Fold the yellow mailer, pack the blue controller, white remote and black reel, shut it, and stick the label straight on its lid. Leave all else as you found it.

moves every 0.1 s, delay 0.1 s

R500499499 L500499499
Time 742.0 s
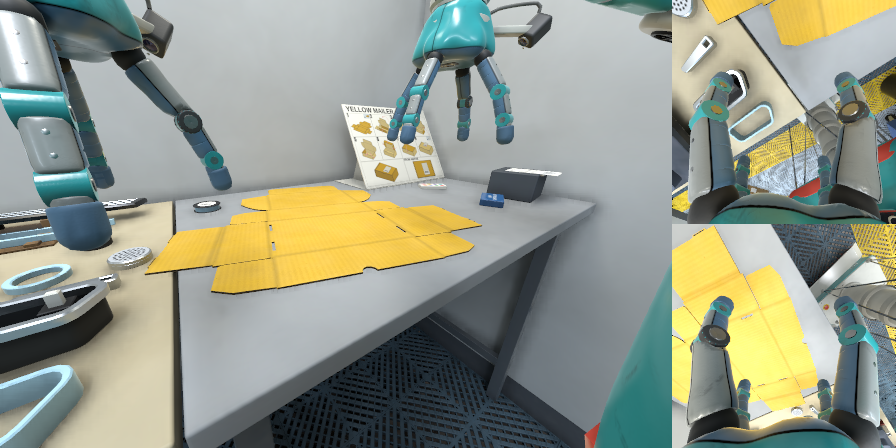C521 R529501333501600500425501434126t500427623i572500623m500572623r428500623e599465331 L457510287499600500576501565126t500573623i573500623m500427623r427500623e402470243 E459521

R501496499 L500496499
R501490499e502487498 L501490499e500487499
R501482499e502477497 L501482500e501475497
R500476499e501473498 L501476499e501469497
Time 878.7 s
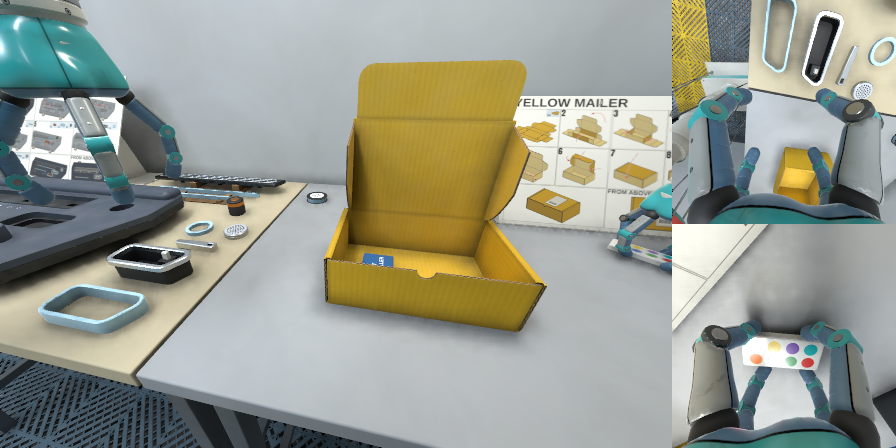C529 R638563339501600501493501400063t500459623i533500623m500536622r470500622e622490269 L436521311500600500429500571091t500552623i552500623m500448623r448500623e372478279 E500529

R500462500
R500455499
R500453499
R500464499
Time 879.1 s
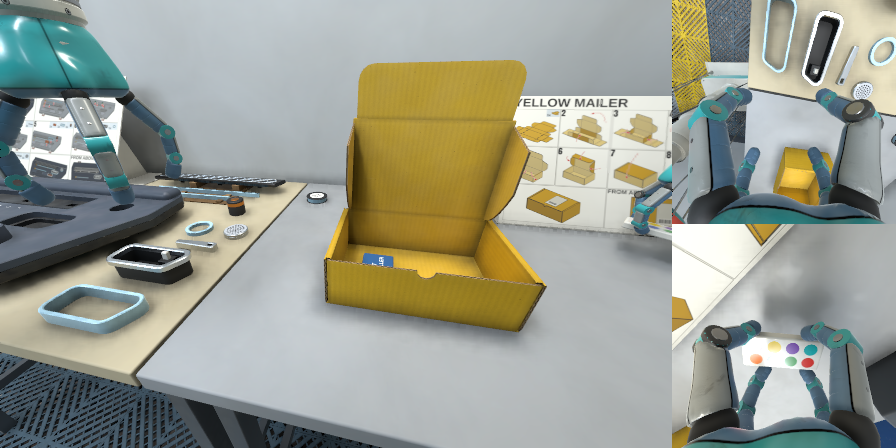C529 R638550339501600502493502400063t500459623i533500623m500536622r470500622e625484268 L436521311500600500429500571091t500552623i552500623m500448623r448500623e372478279 E500529

R500482499
R500495499
Ri483501495r510501497
Ri483501495m501486497r510501497
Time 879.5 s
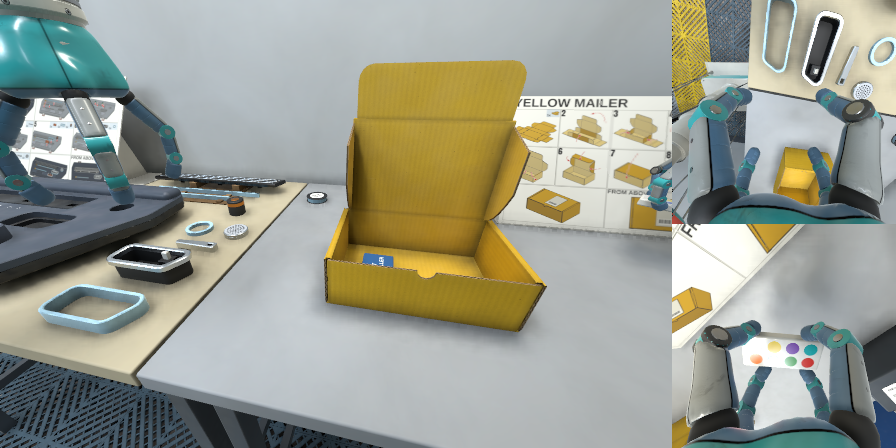C529 R638540339501600501493501400063t500459623i533500623m500536622r470500622e627480267 L436521311500600500429500571091t500552623i552500623m500448623r448500623e372478279 E500529

R489496493500503500500i483501495m501486497r510501497
R469492482500509500500i483501495m501486497r510501497
R453490473500515500500i483501495m501486497r510501497
R445492468500519500500i483501495m501486497r510501497
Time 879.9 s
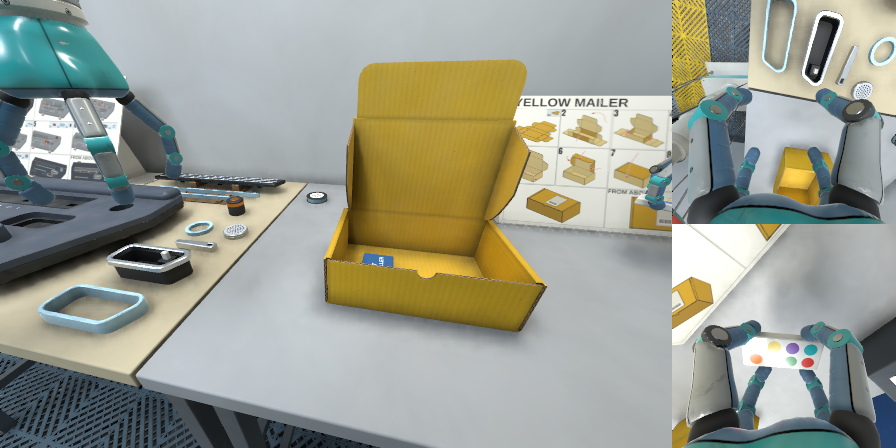C529 R632539336501600501487502401063t500459623i533500623m500536622r470500622e629478263 L436521311500600500429500571091t500552623i552500623m500448623r448500623e372478279 E500529

R441495466500521501500i483501495m501486497r510501497
R439498466499523501500i483501495m501486497r510501497
R439499465499524501500i483501495m501486497r510501497
R439499465499524501500i483501495m501486497r510501497
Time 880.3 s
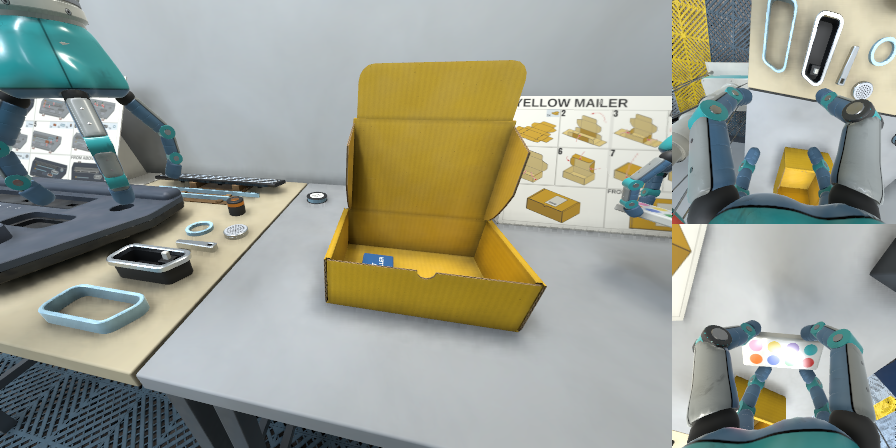C529 R607537322502600501458502409063t500459623i533500623m500536622r470500622e634475255 L436521311500600500429500571091t500552623i552500623m500448623r448500623e372478279 E500529

R439498465499523501500i483501495m501486497r510501497e496501508
R438498466499523500500t500504499i483501495m501486497r510501497
R438499469499522500500i483501495m501486497r510501497
R436499477499518501500i483501495m501486497r510501497
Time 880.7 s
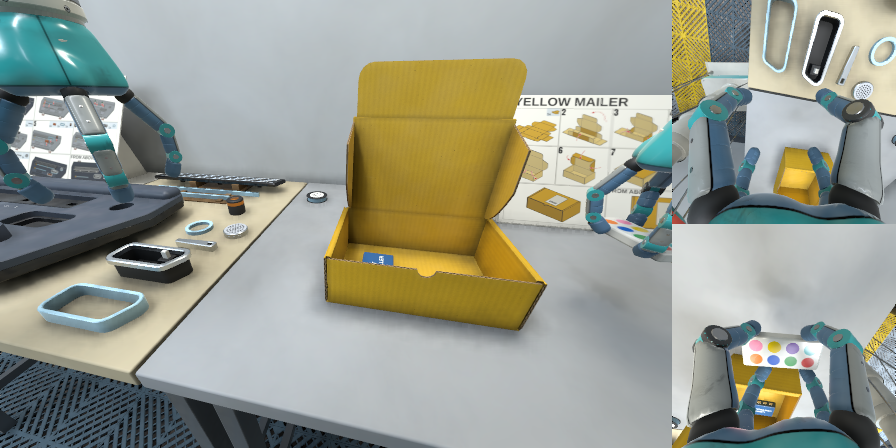C529 R581537308502600501430502429063t500459623i533500623m500536623r470500622e632475259 L436520311500600500429500571091t500552623i552500623m500448623r448500623e372478279 E500529

R434499488500513501500i483501495m501486497r510501498
R432499500500507500500i483501495m501486497r510501498
R436499509i483501495m501486497r510501497
R449500515i483501495m501486497r510501497
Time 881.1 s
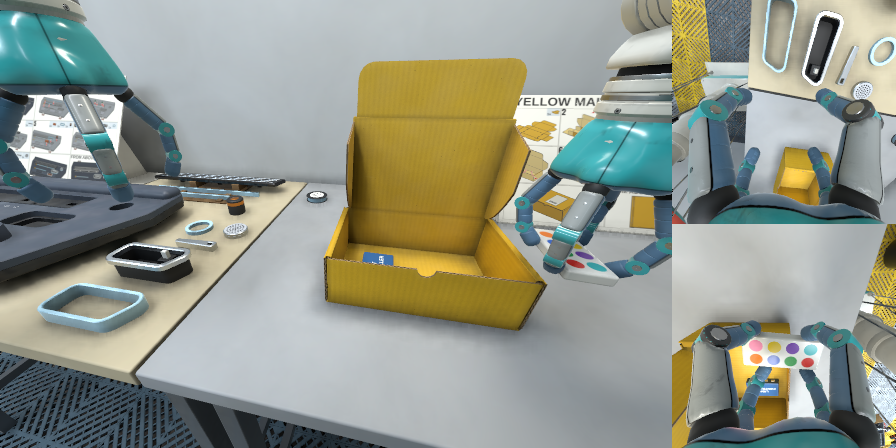C529 R553537303502600500417502444063t500459623i533500623m500536623r470500622e619483275 L436520311500600500429500571091t500552623i552500623m500448623r448500623e372478279 E500529

R467502519i483501495m501486497r510501497
R486505525i483501495m501486497r510501497
R498508530500500501500i483501495m501486497r510501497
R504514525i483501495m501486497r510502497
